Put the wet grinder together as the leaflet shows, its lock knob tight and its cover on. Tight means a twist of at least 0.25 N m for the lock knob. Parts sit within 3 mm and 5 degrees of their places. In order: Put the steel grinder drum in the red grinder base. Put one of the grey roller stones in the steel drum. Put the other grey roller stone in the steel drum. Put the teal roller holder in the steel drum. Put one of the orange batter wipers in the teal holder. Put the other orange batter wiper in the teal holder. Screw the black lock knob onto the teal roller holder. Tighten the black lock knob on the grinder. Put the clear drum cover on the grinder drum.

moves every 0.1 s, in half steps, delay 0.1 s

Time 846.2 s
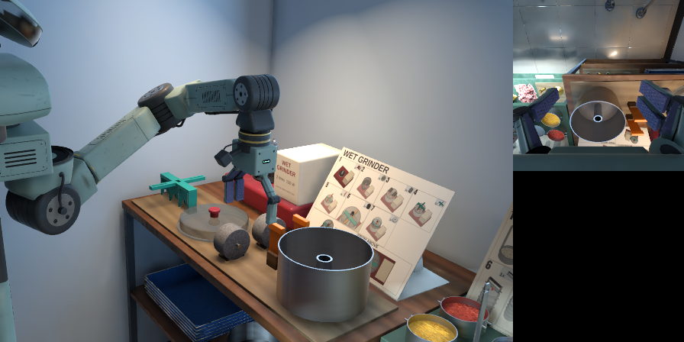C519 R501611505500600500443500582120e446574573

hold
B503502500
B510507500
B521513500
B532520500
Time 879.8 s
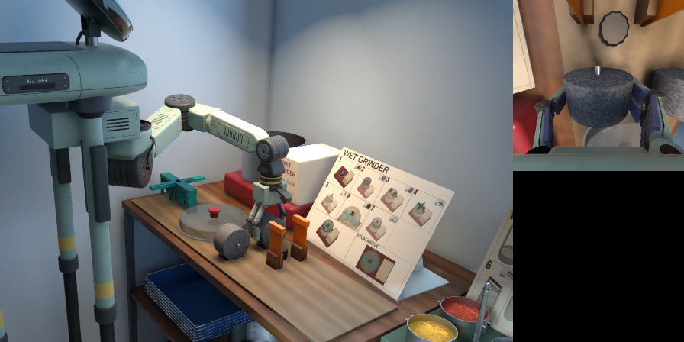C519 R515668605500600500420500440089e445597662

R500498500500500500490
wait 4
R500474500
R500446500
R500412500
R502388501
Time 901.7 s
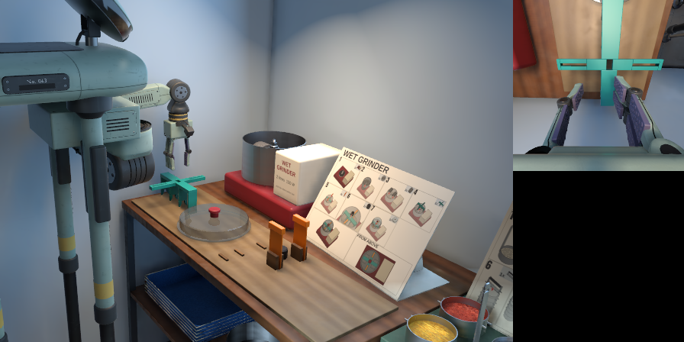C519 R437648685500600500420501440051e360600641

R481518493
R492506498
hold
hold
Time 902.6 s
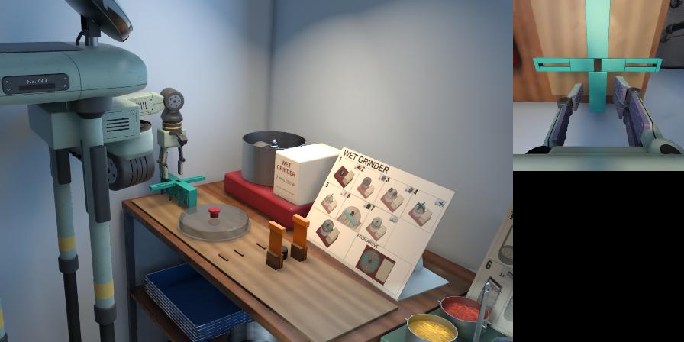C519 R435655684500600500420500440051e357604639

R501520498
hold
hold
R500500500500500500460
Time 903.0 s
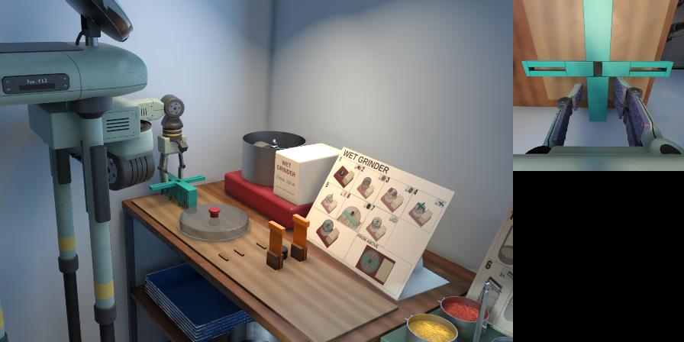C519 R435658684500600500420500440051e357605639

R500500500500500500460
R500500500500500500460
R500500500500500500460
R500500500500500500460
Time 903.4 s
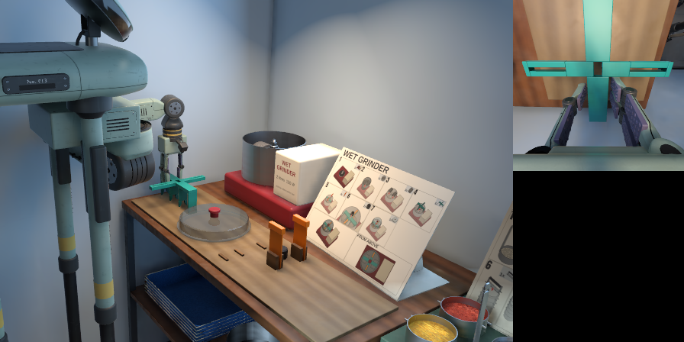C519 R435658684500600500420500440036e357605639

hold
hold
hold
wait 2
R500476500
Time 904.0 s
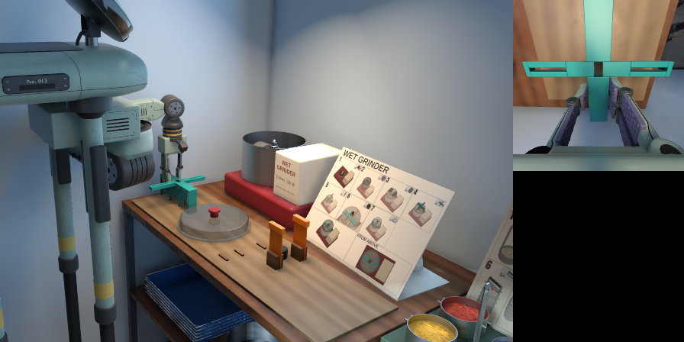C519 R435658684500600500420500440032e357605639

R500450500
R502422501
R506406501
R519396504e523416500
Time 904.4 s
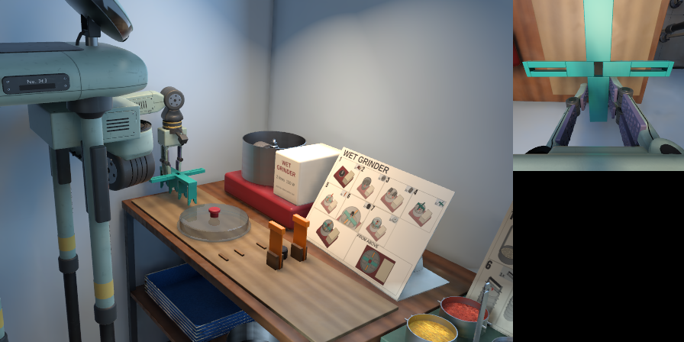C519 R435649684500600500420500440032e358600639

R532396510500502500500e536410505
R542400511
R547408514
R551406516
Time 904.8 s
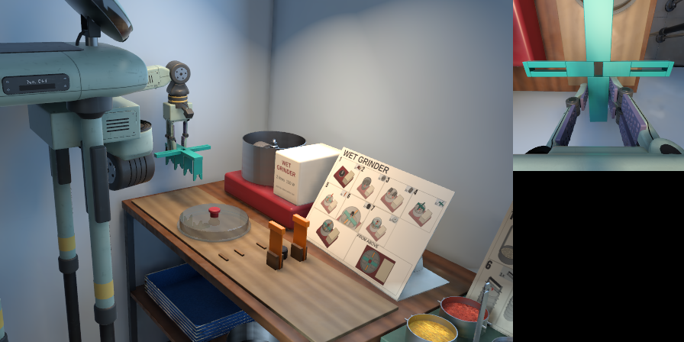C519 R442626686500600500419500441032e368582642

R549408515
R544416512e557470522
R544424512500502500500e558486528
R544452512e554494527
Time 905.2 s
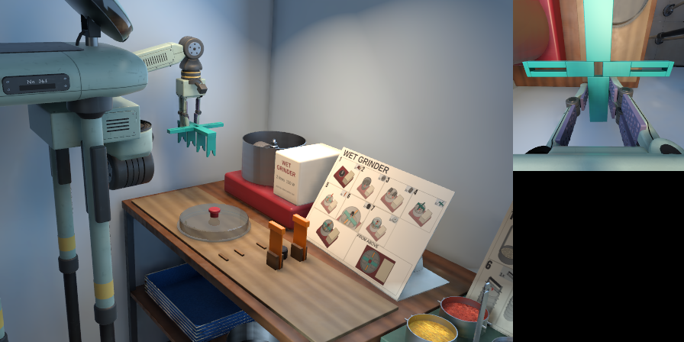C519 R451609689500600500419500441032e377576645

R550476514
R568492519
R587496526
R601500530
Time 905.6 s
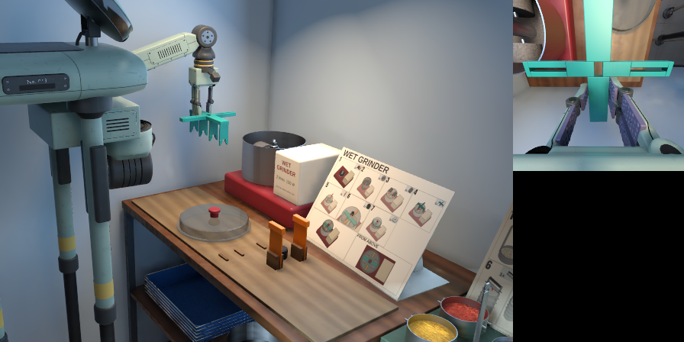C519 R465602693499600499419499441032e394574653

R604500529
R602500528
R601500530501502498500
R601500530
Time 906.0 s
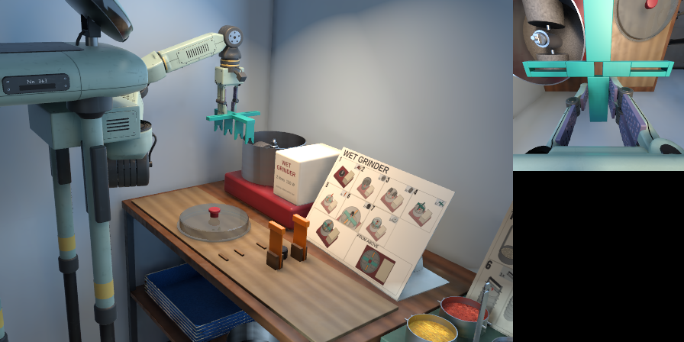C519 R483602698499600499419499441032e411574657

R603500531
R601500530
R595500529
R577500523
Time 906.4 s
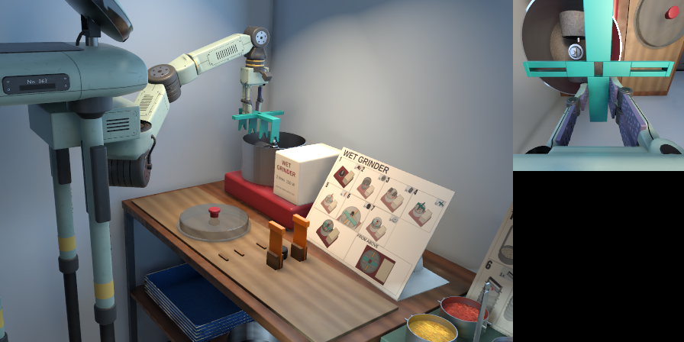C519 R507602705499600498418499442032e444575655

R551500516
R525498508
R509498505503502499500
hold
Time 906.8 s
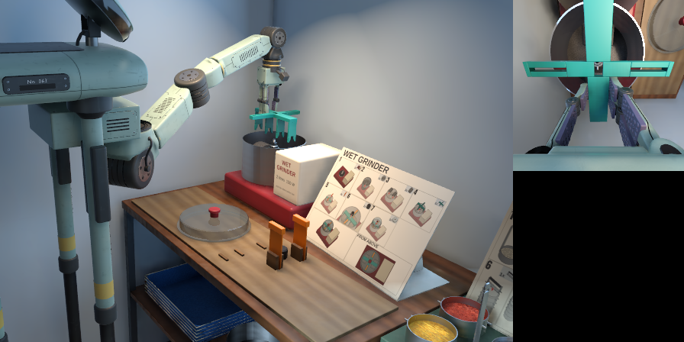C519 R516602708500600499418499442032e456576651

hold
hold
R498520499
R497542498
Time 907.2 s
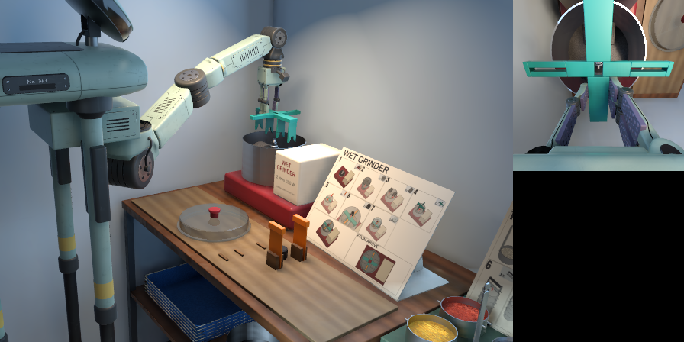C519 R516602708500600500418500443032e455576651

R496554500498498499500
R498550499
R501548498
R500550500
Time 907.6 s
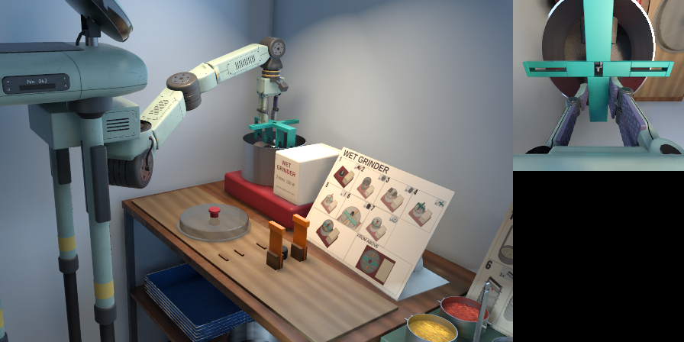C519 R516612708500600500418500442032e448580656

R499546502
R500540500
R500522500
hold
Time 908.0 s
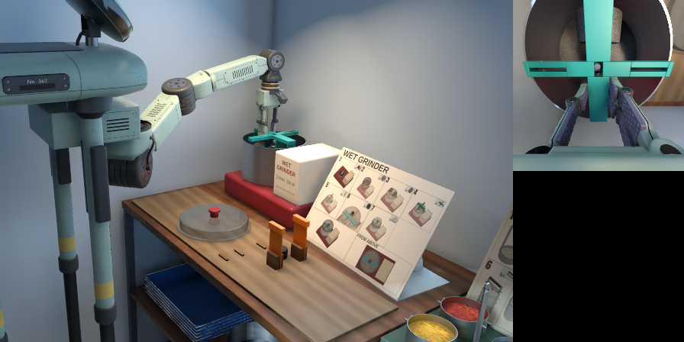C519 R516622708500600500419500442032e444584659

R498498499
hold
hold
hold
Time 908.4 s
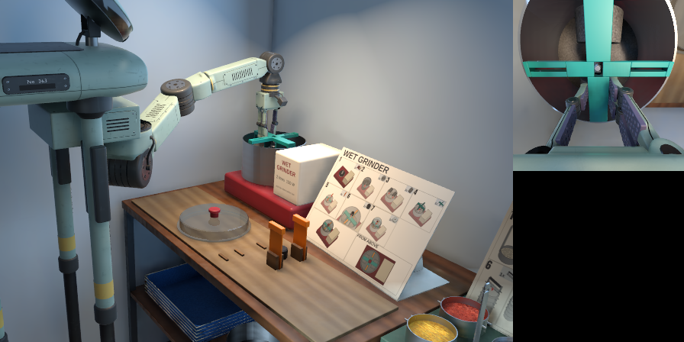C519 R516623708500600500419500442032e443585659

R500504500
R500508500
R500512500
R500510500
R500510500
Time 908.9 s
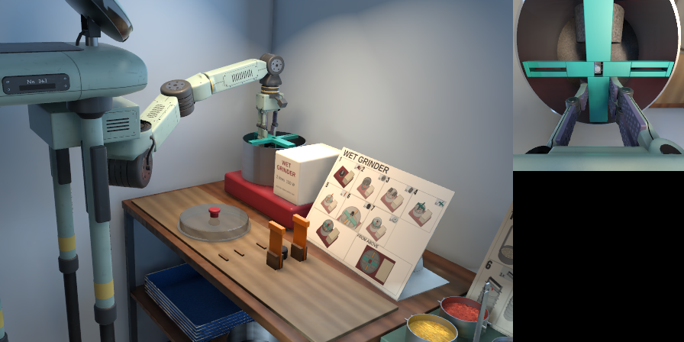C519 R516625708500600500418500442032e443586659

R499510502
R500512500
R500512500
R498512499500498500510
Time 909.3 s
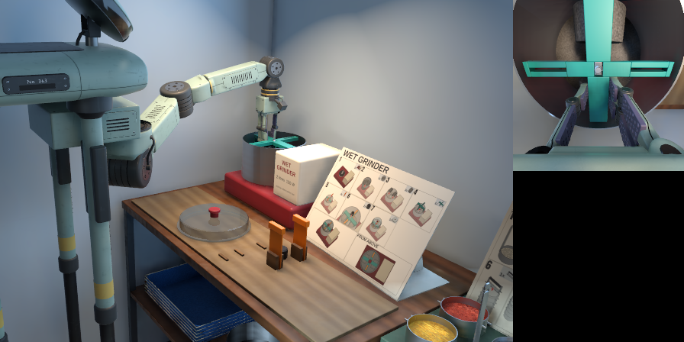C519 R516627708500600499418500442032e443587660

hold
hold
hold
hold
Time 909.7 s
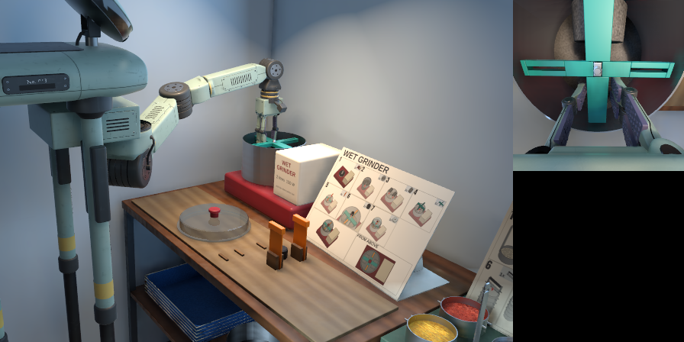C519 R516629708500600499419500442042e442587660

hold
R500476500
R501452498500500500490
R501442494498500499500
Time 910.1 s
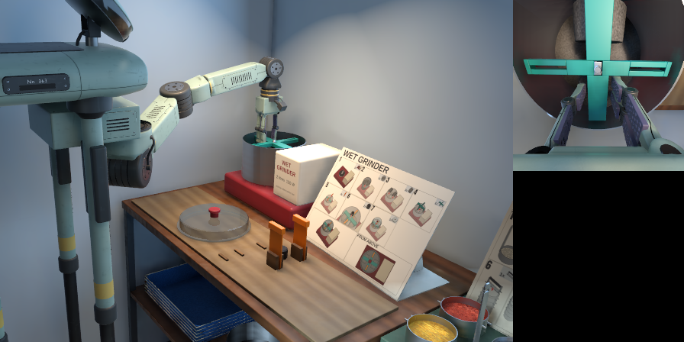C519 R516626708500600499419500442042e442587660

R502450485
R507466457497500498500
R512480426497500498500
R515490402495500497500
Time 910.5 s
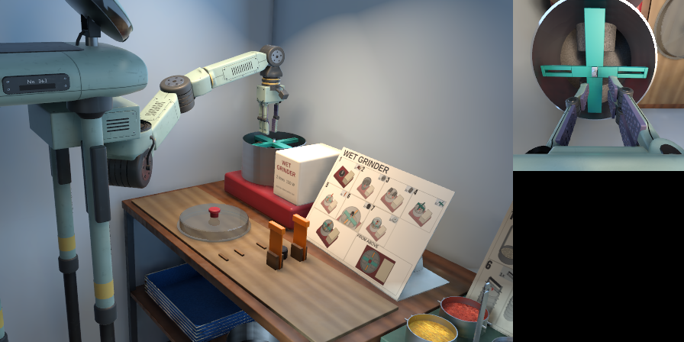C519 R517616700502600498419500442032e441581658

R517496394495500497500
R517498389493500496500
R516500391493498496500
R517500389493498496500
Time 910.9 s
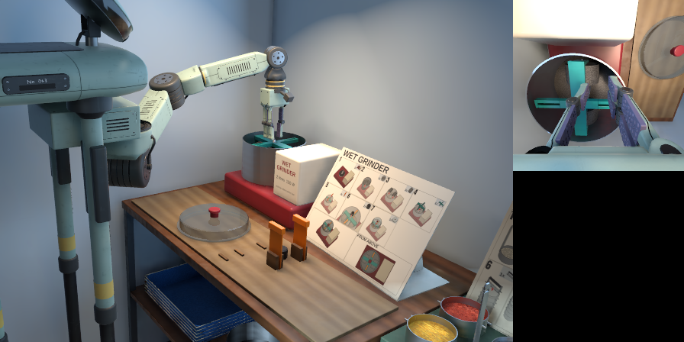C519 R521616677504600495419500441032e434580659

R517500389493500496500
R518500387493500496500
R518500387493500496500
R517500389492500498500
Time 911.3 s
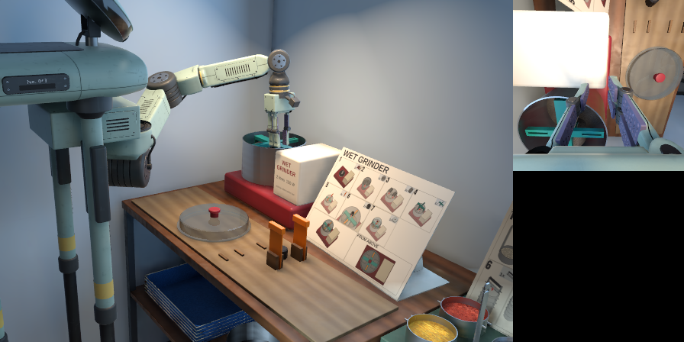C519 R524616657507599492419501441032e433580659

R519502390492500498500e513490494
R519502390493500496500
R518504392493500496500
R518514392493500496500
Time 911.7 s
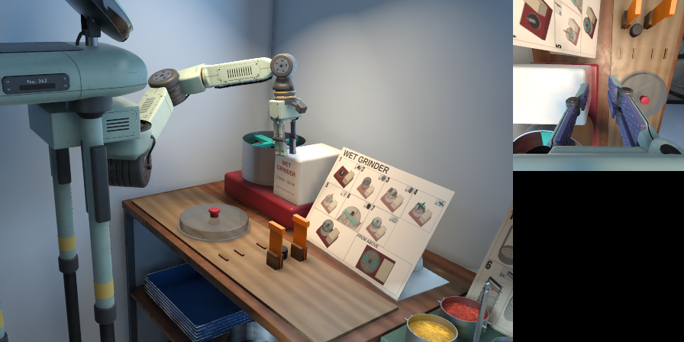C519 R528616634509599488419501441032e436578658

R517528394493500496500e535520500
R515540397493500496500e541540506
R515548404495500497500e542538504
R515552404495500497500e541524497
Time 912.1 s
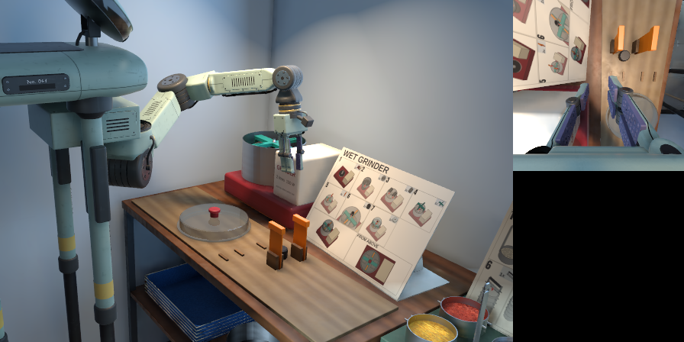C519 R532622613512598484419500441032e442581658

R515554404493500496500
R515552409493500496500
R515550413495500497500
R512540430495500497500
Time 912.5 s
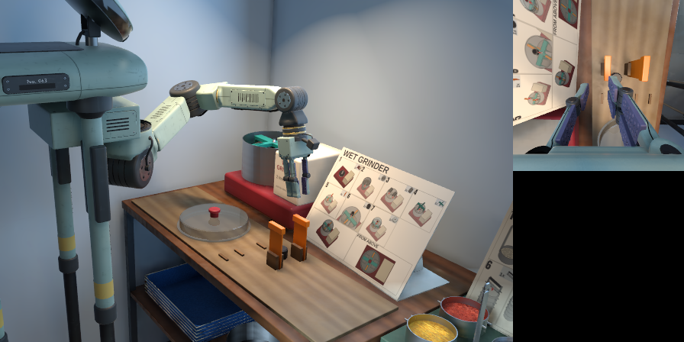C519 R535634591514597481420500441032e454586656

R506528450
R503512479
R501504491
hold
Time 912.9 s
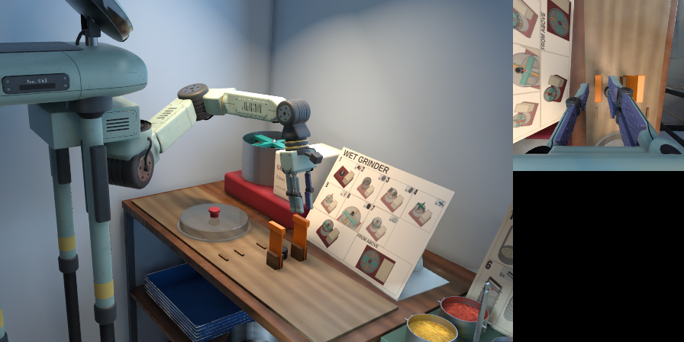C519 R536638584515597479420500441032e458587655

hold
hold
R501518498
R501536498
R501542498
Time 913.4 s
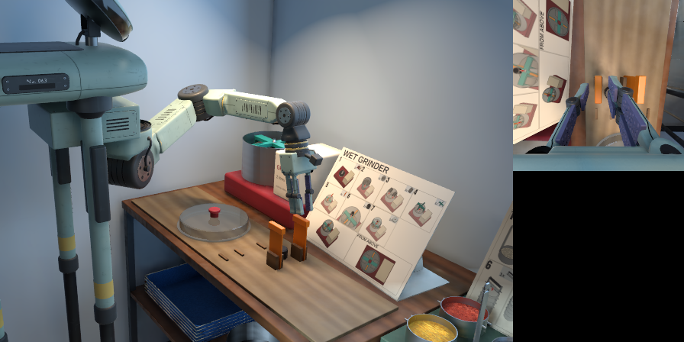C519 R536641584515597479420500441032e458587655

R500534500
R500520500
hold
hold
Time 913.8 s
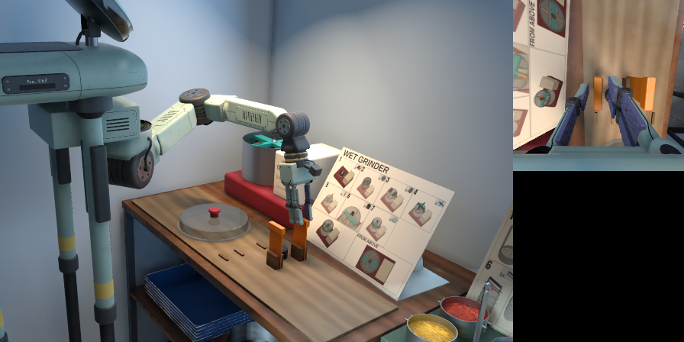C519 R537647584515597479420500441032e458590655

R500500500501500498468
hold
R500500500500500500500
hold
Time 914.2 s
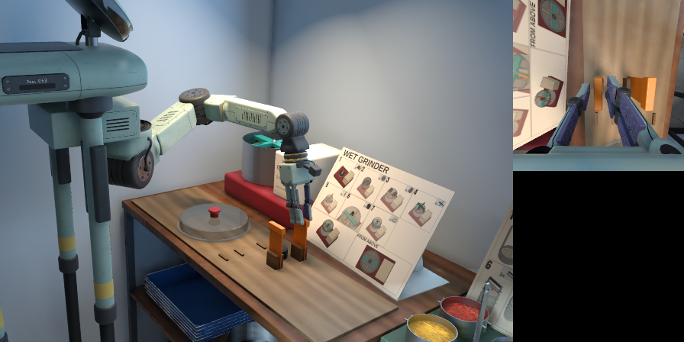C519 R537647584516597479419501441025e458590655

hold
hold
hold
hold
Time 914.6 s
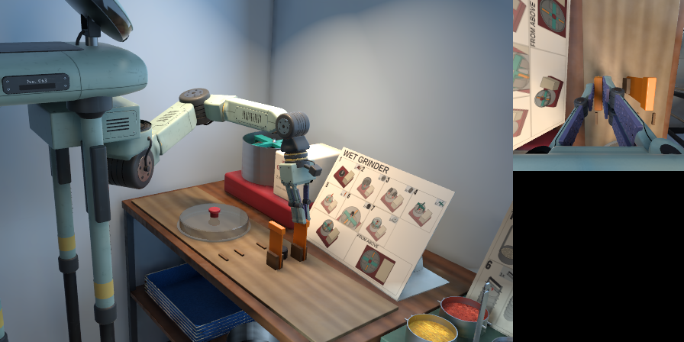C519 R537646584516597479420500441013e458590655

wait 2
R500476500
R500450500
R500430500500496500500
R501424503500492500500
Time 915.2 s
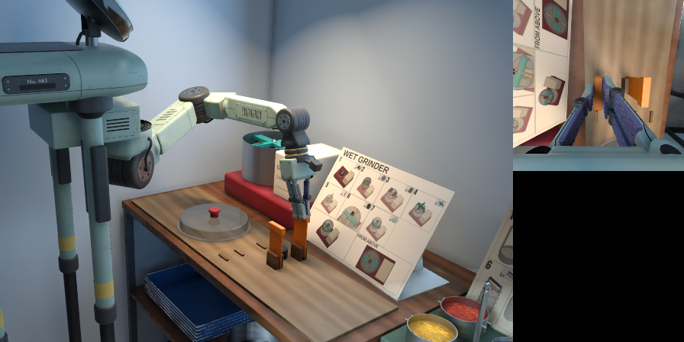C519 R537640584516597479420500441013e458587654

R501424517500484500500
R501428538500478500500
R501428557500472500500e471484506
R501424573500470500500e473498510
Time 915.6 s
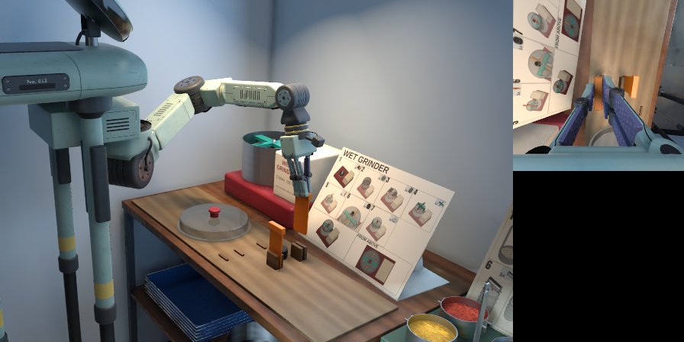C519 R537624589518597481428501431013e453580654

R502426578500468500500e473490507
R503426581500468500500
R501424580502468501500e478480498
R501424580502468501500e488492500
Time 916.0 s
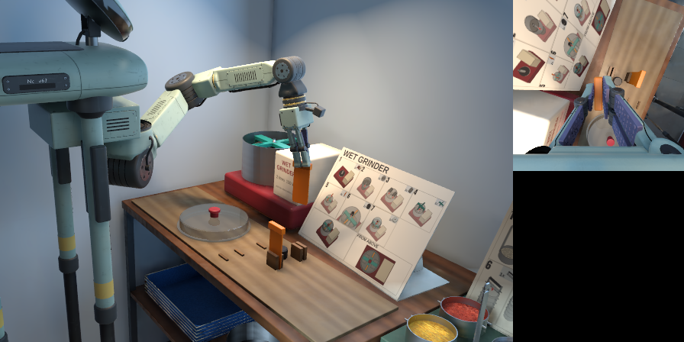C519 R537610603522596485443500418013e448578655

R501428580500468500500
R503430585500468500500
R500442589502468501500
R502456594502466501500
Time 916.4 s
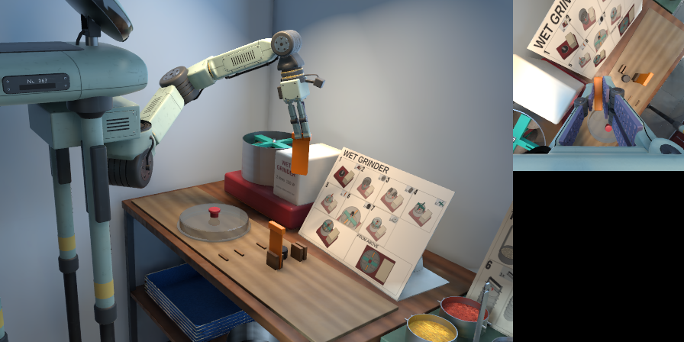C519 R537595621524596490463499407013e445574654

R503476604503466499500
R503490609501468498500
R501498608501468498500
R500500612502468501500
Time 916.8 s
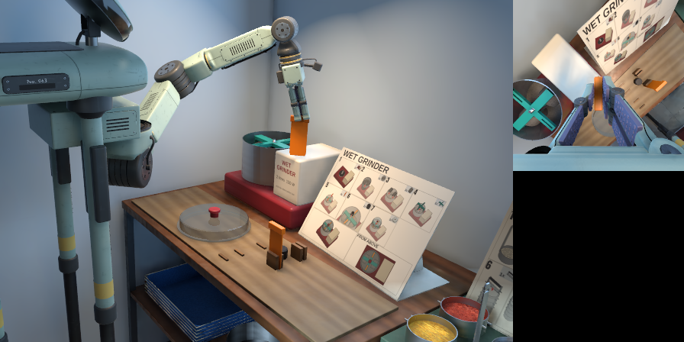C519 R537588641526597496486500401013e441571654

R502500610502468501500
R503500609503468499500
R502502610501468498500
R502502610501468498500
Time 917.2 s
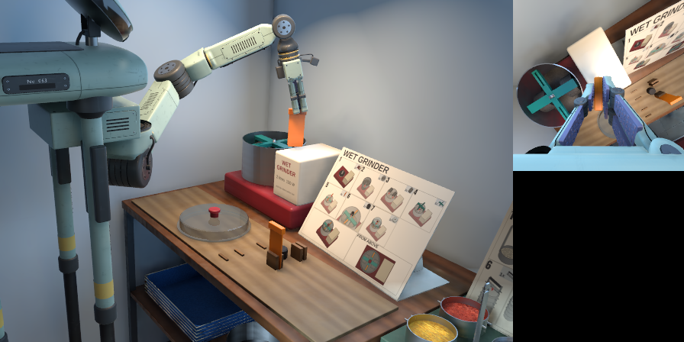C519 R537588665526597502510500400013e442571653

R503502609503468499500
R502504606503468499500
R503504609503468499500
R503506609502470501500
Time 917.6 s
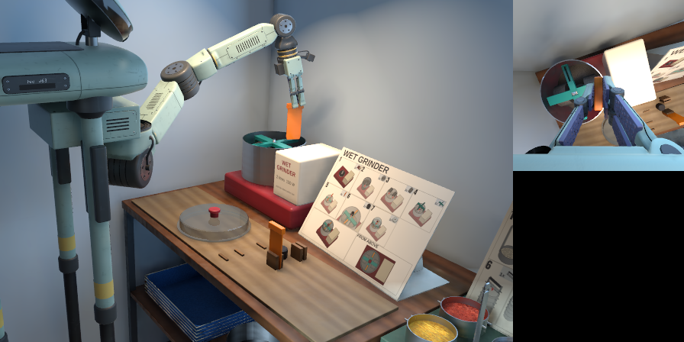C519 R537589690524597509535499406013e450571651

R504508586502476501500
R504508563503480499500
R503510553504482500500
R501514540504484500500
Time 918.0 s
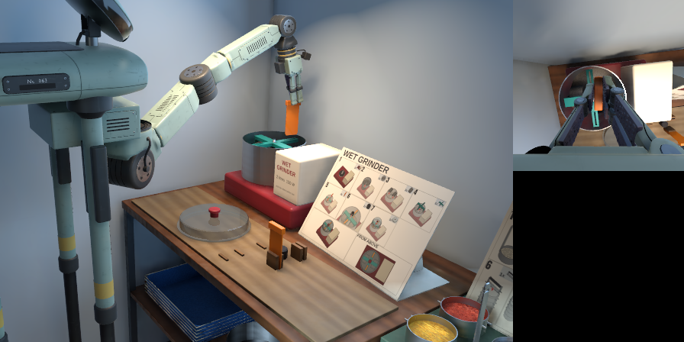C519 R537590706523597512549499413013e462572646

R503522525503486499500e534512486
R502518515502492501500e513512494
Re508506495
hold
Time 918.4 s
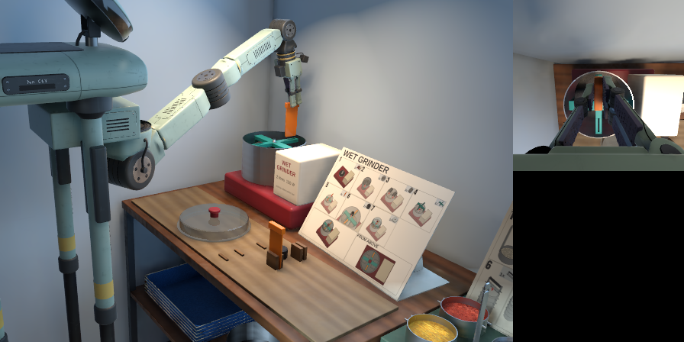C519 R536594713521597515557500418013e471574641

hold
hold
hold
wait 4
R501504498
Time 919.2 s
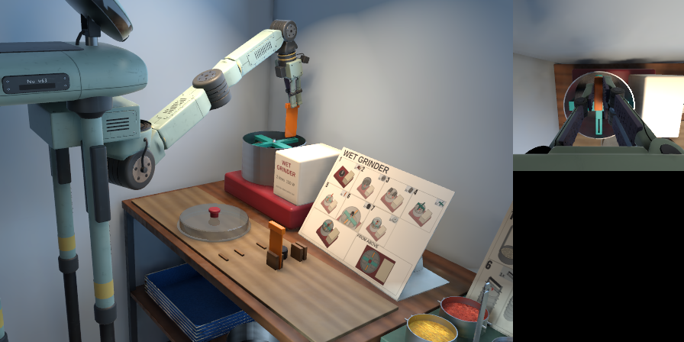C519 R537594712521597515557501418013e471574641

R498506496
R498508496e451502531
R496508495e462500524
R498506496
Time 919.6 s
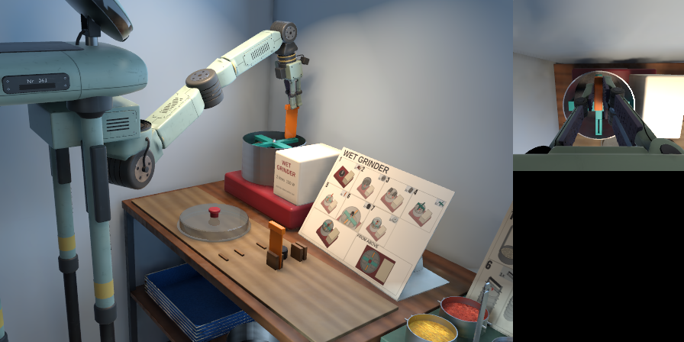C519 R536596712521597516557501418013e464574646

R501506498
R499506502
R500506500
R500500500
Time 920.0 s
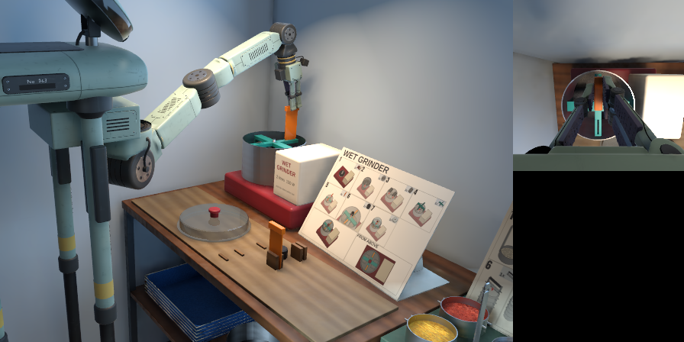C519 R536597712521597515557500418013e463575647

hold
hold
hold
hold
hold
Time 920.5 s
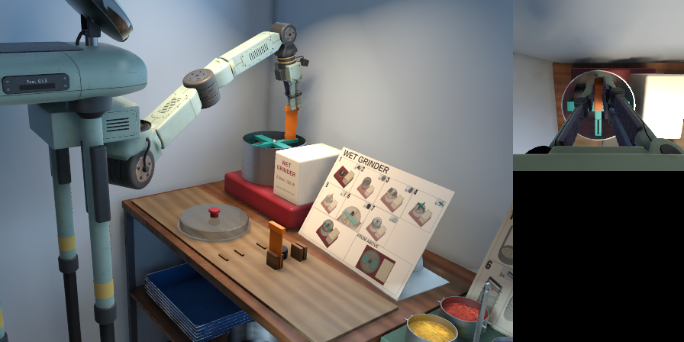C519 R536597712521597515557501418013e463575647

hold
R498496499
R498492499
R498492499
hold
R500502500
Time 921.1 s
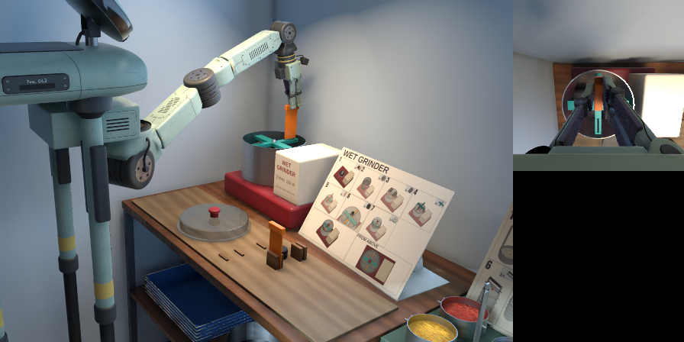C519 R536595711521597515557501418013e463574646

R500504500
R500506500
R500506500
R500508500
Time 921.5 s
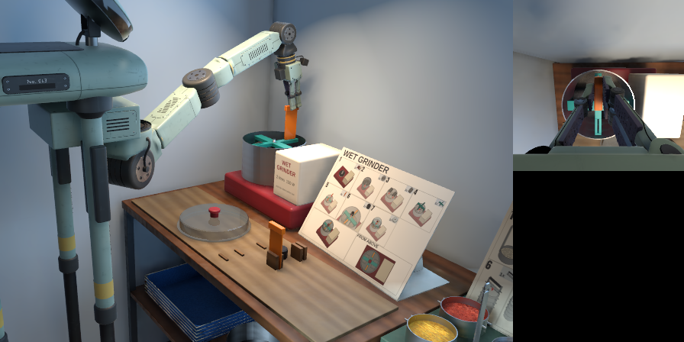C519 R536596711521597515557501418013e462575647

R500510500
R500500500
hold
hold
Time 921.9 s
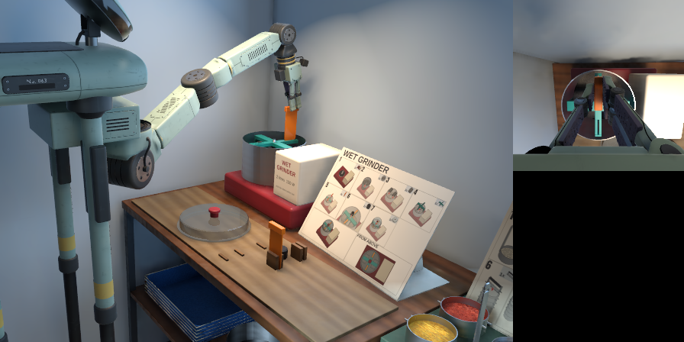C519 R536597711521597515557500418013e461575648

hold
hold
hold
R502492501
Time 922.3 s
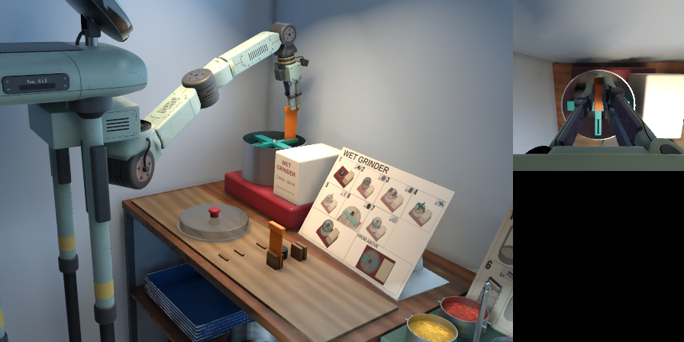C519 R536597711521597515557501418013e462575647

R502486504
R506486506
R505490503500498500500e560494454
Re540498468
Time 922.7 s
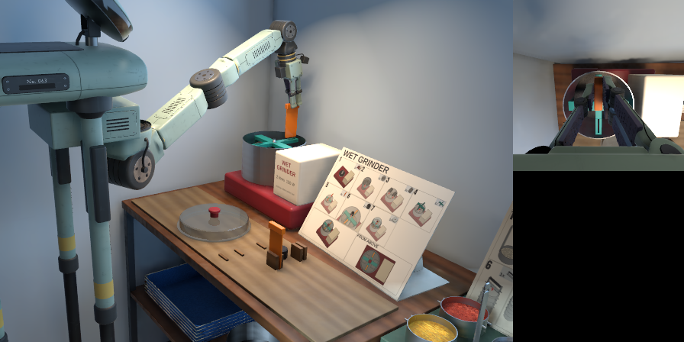C519 R537594712521597515557500418013e468574643

hold
hold
hold
hold
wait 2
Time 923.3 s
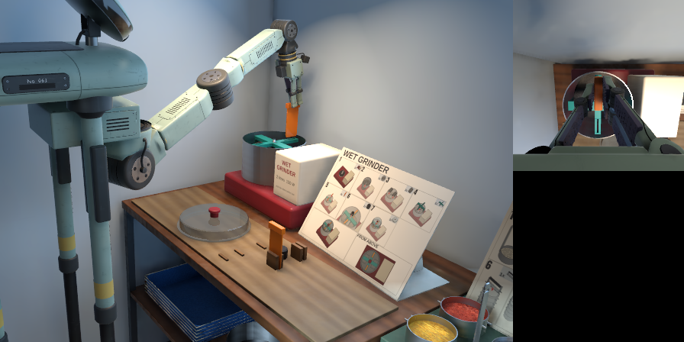C519 R537594712521597515558500418013e473573639

hold
hold
R502500501
Re502502497
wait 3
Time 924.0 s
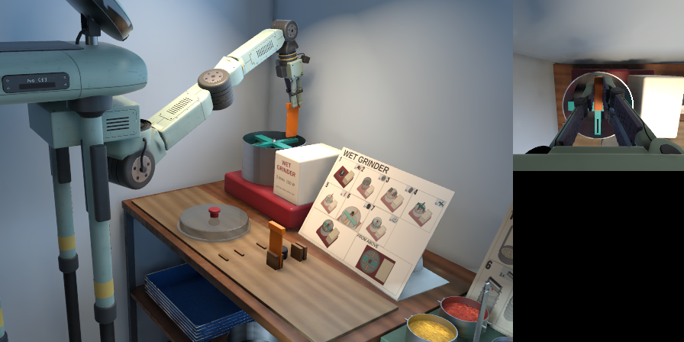C519 R537594712521597515558500418013e474573639

R499500502e474496520
R497504501e448494536
R493506500e445496537
R494508499e456500530
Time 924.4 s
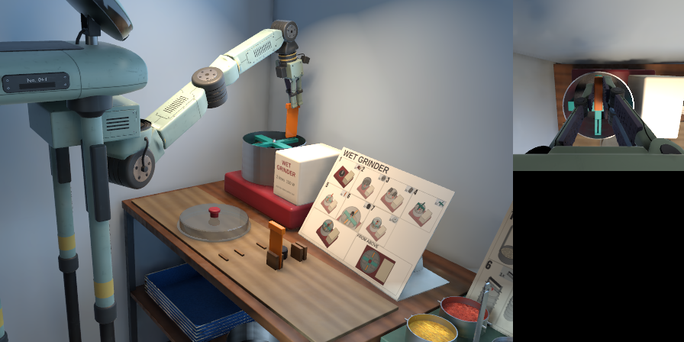C519 R537595712521597515558501418013e466573644

R498504496e476502516
Re491502507
hold
hold
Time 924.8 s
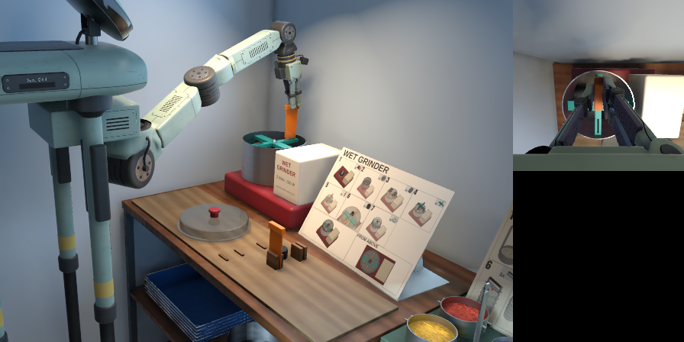C519 R536595712521597515558500418013e463573646

hold
hold
hold
R500504500
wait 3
